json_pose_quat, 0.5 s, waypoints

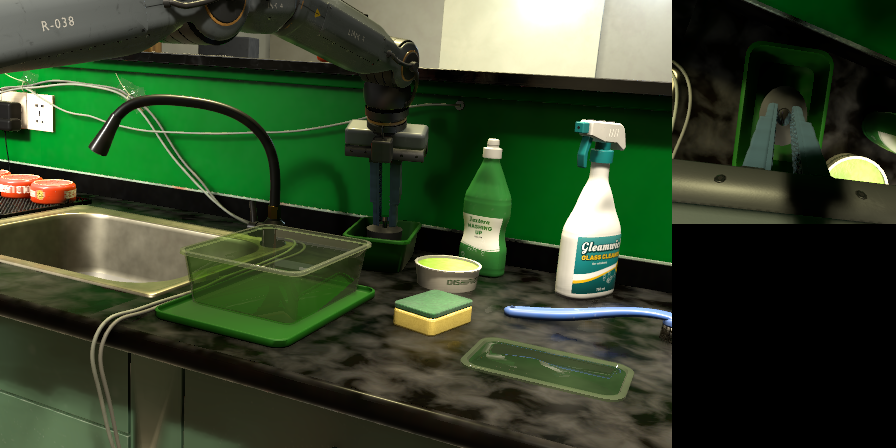R 736 574 928, 16 26 -95, 85 -52 0, 16. Camera 258 -625 1180, 30 93 -20, 95 -30 6
{"arm": {"position": [0.736, 0.574, 0.928], "rotation": [0.077, -0.862, -0.483, -0.135], "gripper": 0.016}}

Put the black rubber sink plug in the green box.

{"arm": {"position": [0.736, 0.574, 0.893], "rotation": [0.077, -0.858, -0.489, -0.135], "gripper": 0.013}}
